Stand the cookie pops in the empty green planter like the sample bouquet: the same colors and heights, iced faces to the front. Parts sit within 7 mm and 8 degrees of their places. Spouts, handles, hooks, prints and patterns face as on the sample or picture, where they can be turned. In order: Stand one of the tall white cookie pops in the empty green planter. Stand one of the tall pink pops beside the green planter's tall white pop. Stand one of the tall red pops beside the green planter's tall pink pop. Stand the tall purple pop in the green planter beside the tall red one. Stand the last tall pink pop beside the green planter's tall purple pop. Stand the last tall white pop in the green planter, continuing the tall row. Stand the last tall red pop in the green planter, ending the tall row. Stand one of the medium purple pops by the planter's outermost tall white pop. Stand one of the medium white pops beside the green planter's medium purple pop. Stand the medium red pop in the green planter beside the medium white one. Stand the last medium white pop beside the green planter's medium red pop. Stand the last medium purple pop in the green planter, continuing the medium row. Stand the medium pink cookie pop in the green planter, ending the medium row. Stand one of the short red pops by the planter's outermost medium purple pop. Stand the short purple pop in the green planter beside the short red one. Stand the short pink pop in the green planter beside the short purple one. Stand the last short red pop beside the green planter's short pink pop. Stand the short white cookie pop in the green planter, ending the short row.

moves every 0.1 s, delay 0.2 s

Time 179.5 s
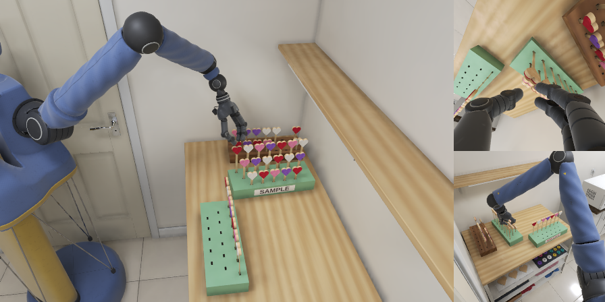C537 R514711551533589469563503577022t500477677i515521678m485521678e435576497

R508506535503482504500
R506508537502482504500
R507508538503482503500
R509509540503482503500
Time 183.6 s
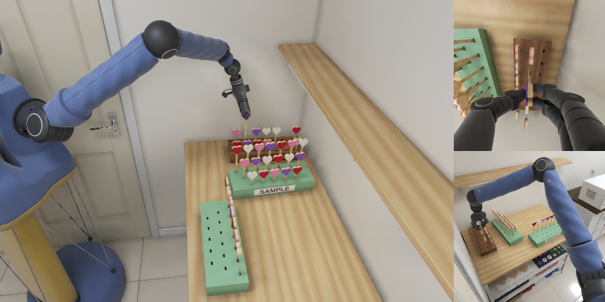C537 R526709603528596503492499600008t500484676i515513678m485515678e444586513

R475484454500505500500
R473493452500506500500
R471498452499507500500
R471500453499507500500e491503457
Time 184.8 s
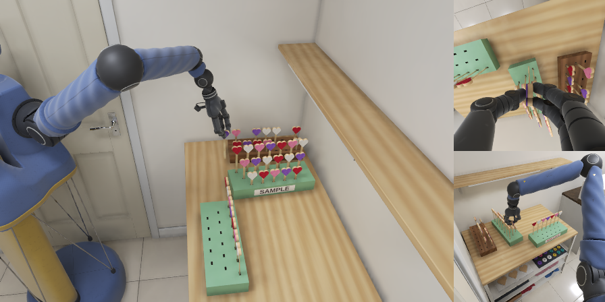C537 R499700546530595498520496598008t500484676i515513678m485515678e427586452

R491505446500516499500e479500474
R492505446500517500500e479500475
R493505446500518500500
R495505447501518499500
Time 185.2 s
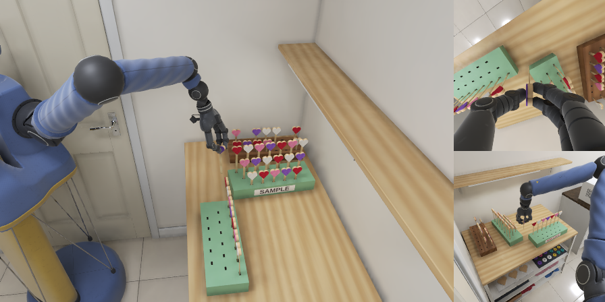C537 R494703520530595492544494590008t500484676i515513678m485515678e417586437

R496505447501518499500
R496505446500519499500
R497504447500519499500
R497505447501518499500
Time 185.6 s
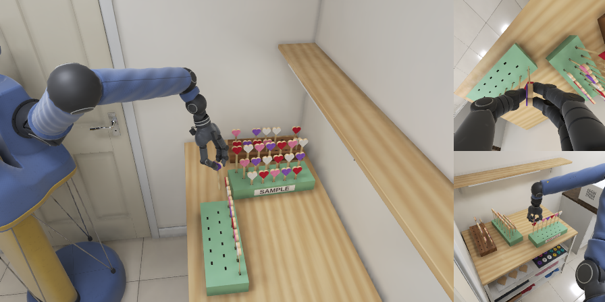C537 R492706496527595486566492575007t500484676i515513678m485515678e406587426

R498505447501517499500
R499505447501516499500
R501504447500516499500
R502505448500515499500
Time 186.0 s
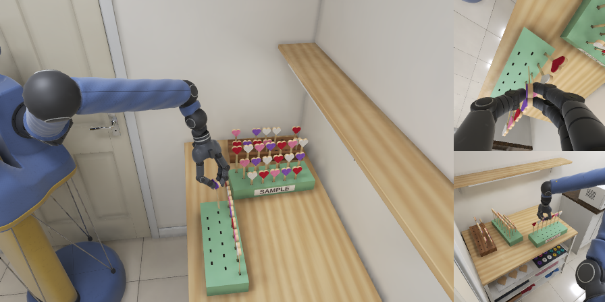C537 R491709472524595481584490553007t500484676i515513678m485515678e397587418

R503505448500514499500
R503505448500513499500
R504506451500511499500
R505507455500509499500
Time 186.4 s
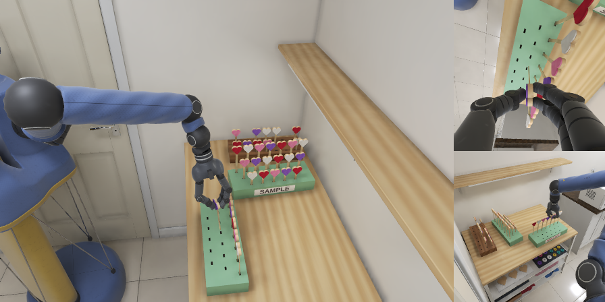C537 R492712451521595478593488535007t500484676i515513678m485515678e390589412

R505507462500507499500
R504507468500506499500
R504508476499505500500
R503508484499503500500
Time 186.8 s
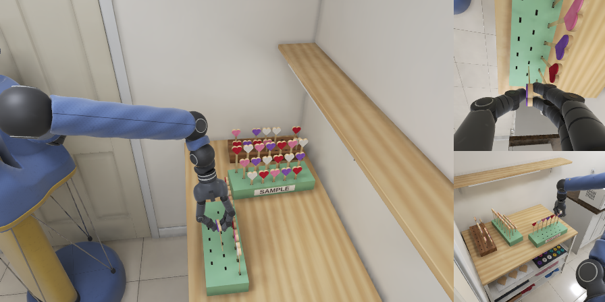C537 R494715429518595476597487520007t500484676i515513678m485515678e386592408

R502508492500502499500
R500505497
R499502499
R499499501499500500500
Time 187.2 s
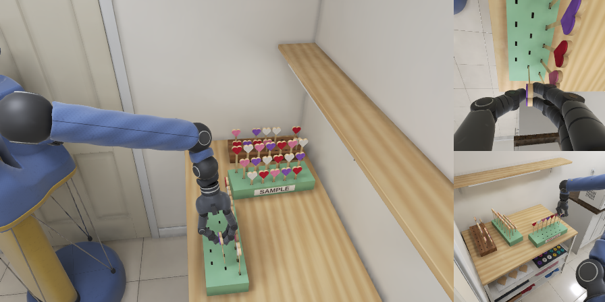C537 R496720419517595475598486513007t500484676i515513678m485515678e386594406

hold
hold
hold
R499499501
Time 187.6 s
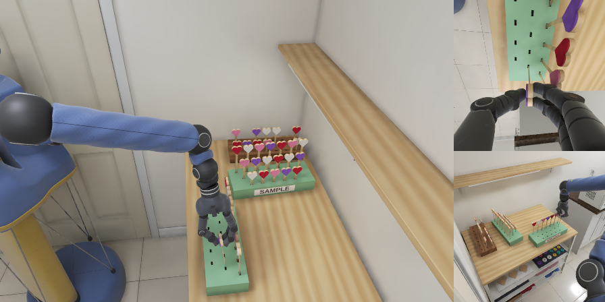C537 R496721418517595474598486513007t500484676i515513678m485515678e387594406

R500499502
hold
R500499502
hold
hold
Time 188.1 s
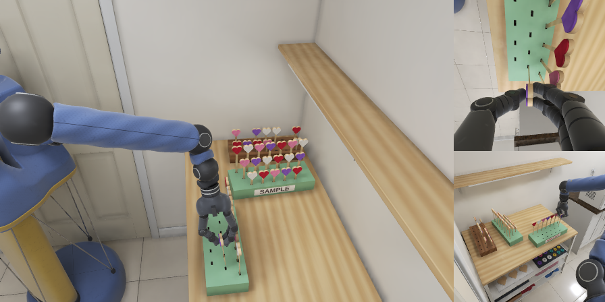C537 R496721419517595474598486513007t500484676i515513678m485515678e387594406

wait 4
R499503498
R499508496
R500510497
R500509499500500499500
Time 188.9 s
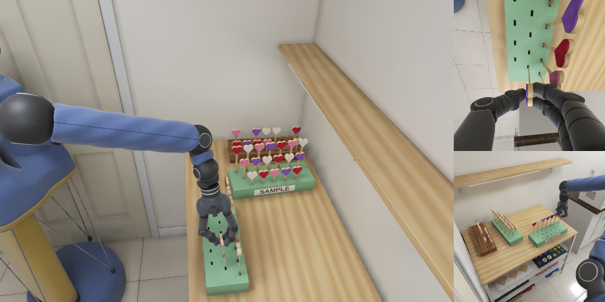C537 R496722418517595474598486513007t500484676i515513678m485515678e387595406

R499507501501498495500
R498506502501496490500
R498506501501496488500
R500508502501496489500t500507498m500493497
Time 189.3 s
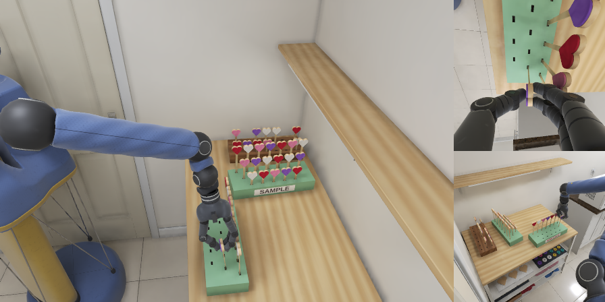C537 R497727417520595475598483514007t500484676i515513678m485515678e386597404

R502510501501496490500
R502512502502496490500
R501513502502497491500
R500511501501498493500
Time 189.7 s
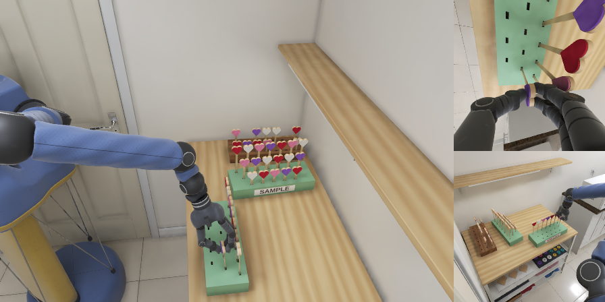C537 R497730417534591477593470519007t500485676i515514678m485516678e377602397

R500506501500499496500
Rt500505499i500490496m500490496
R499499503500500499500
R500499502
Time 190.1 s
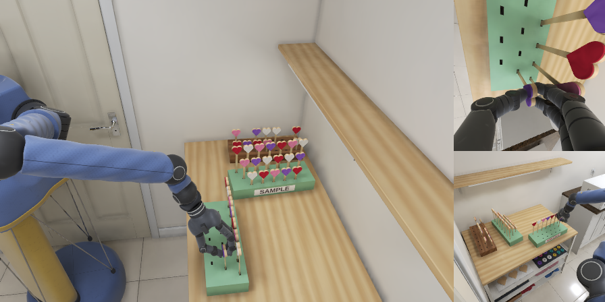C537 R498735417545587480589459522008t500486676i515515679m485517678e373607392

hold
hold
R499498502t500503499i500495498m500495498
R498497502t500501500i500500501m500500501
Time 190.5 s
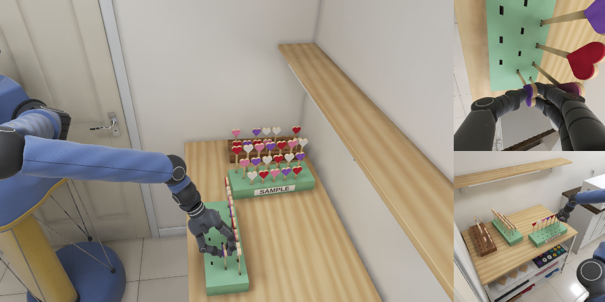C537 R498735417545587480588459522008t500485676i515515679m485517678e372607392

R499495501t500498500i500501500m500502500
R499490501t500497500i500502499m500503499
R499481501t500496500i500503499m500503499
R499473503t500501500i500499500m500499500
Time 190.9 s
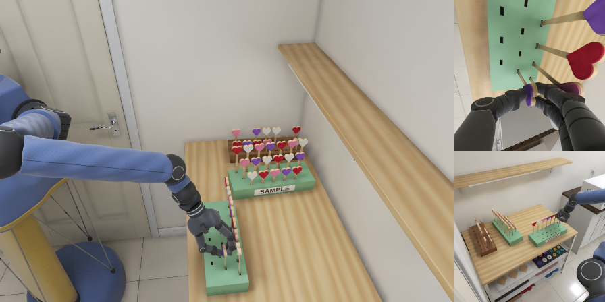C537 R498735417546587480588459522011t500484676i515517680m485519679e372607392

R496472509500499500500t500496500i500505500m500503500
R492475518499498501500i500504499m500502500
R493477532499497501500m500502500
R495479544499495501500t500498500
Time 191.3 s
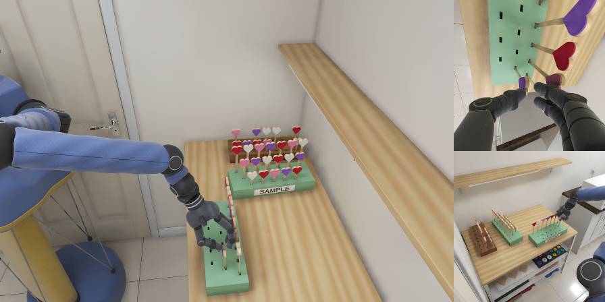C537 R497725419546587481588458522015t500482676i515518679m485520679e368602393

R500482550498494501500
R505486552498494502500
R510490553498493502500
R514492552498492502500
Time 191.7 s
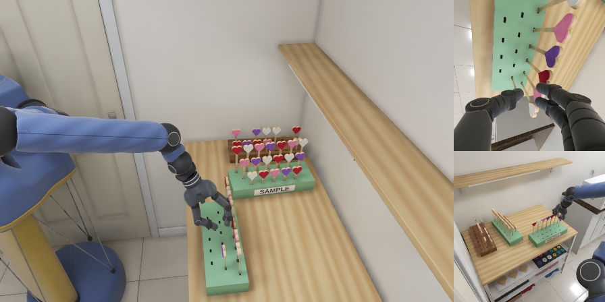C537 R495717433546587482587460528022t500478676i515522678m485522678e371595398

R515493551498491502500
R515494551498490502500
R516494551497489502500
R517494551497488502500
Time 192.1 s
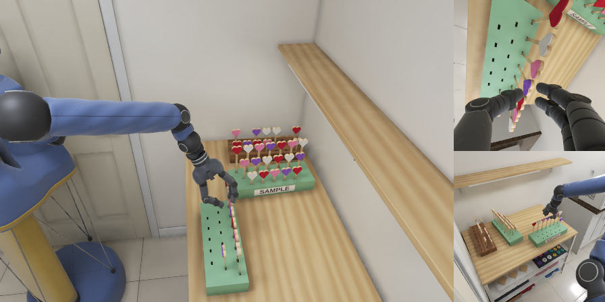C537 R501713459545588484584464540022t500478676i515522678m485522678e386593407

R517495550497487502500
R518495550497485503500
R518495550496485503500e537506526
R518494550496484503500e535506527
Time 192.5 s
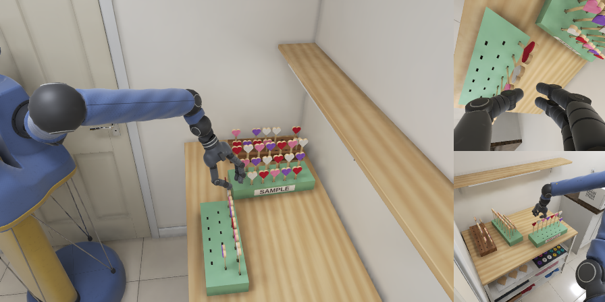C537 R509711481544589488577469556022t500478676i515522678m485522678e402593417

R517494550496484503500e534508527
R517494549496484503500e534510527
R517495550496483502500e533511529
R517497549497483502500e532511530
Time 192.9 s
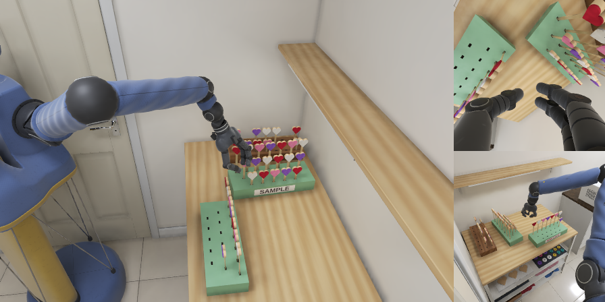C537 R516710501542591492564477573022t500478676i515522678m485522678e417595429

R516498546497485503500e531513530
R515499544497486503500e532521527
R513501541497487502500e529521526
R512501537498489501500e524513528
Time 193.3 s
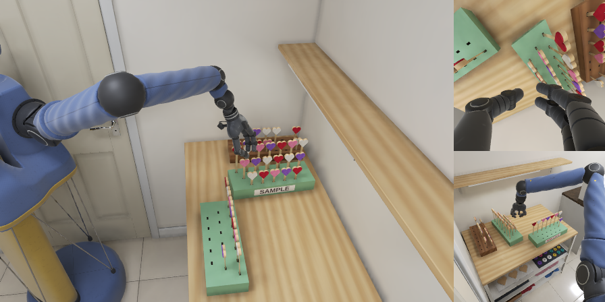C537 R525709525538593497543486589022t500478676i515522678m485522678e431599443

R511501535498490501500
R510502535498490501500
R511503534498491501500
R511504533499492501500
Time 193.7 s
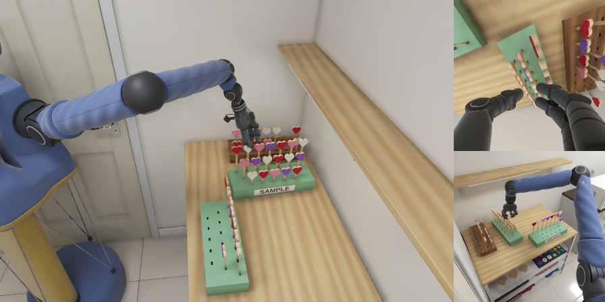C537 R531710543535594499527491596022t500478676i515522678m485522678e442603456

R511504533499492501500
R511504533499492501500
R510505534499493501500
R511506535499494501500e513506539
